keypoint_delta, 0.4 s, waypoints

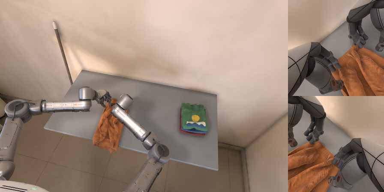R -137 1014 699, -11 99 -2, -3 1 100, 31, tips 15 27 134, 25 74 136, 6 74 135, -11 75 131. L -253 1014 726, 9 99 -6, -45 -2 -89, 30, tips 15 -27 134, 25 -74 136, 7 -74 136, -11 -74 131. Base. Camera 1104, 1 79 62, 100 -1 0

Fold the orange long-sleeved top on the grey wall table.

R520536592499499498499499507t500499499i500500500m500500500r500500500 L519537592500500502500499502t500500500i500500500m500500500r500500500 B500500500
